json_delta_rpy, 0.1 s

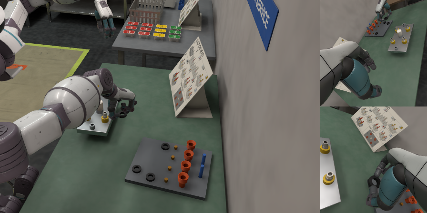R 662 59 169, 1 -1 -100, 69 73 0, 16, tips 24 32 133, 26 83 135, 8 55 80. L 452 578 303, 0 0 -100, -71 71 0, 50, tips 21 -23 153, 30 -93 155, 6 -94 154. Base. Camera 888 -952 981, -6 81 -59, 99 12 6

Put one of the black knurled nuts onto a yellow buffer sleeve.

{"right": {"position": {"x": -16.5, "y": 12.2, "z": -0.2}, "rotation": {"roll": -0.1, "pitch": 0.0, "yaw": 4.4}, "grip": 0.01}, "left": {"grip": 0.41}}
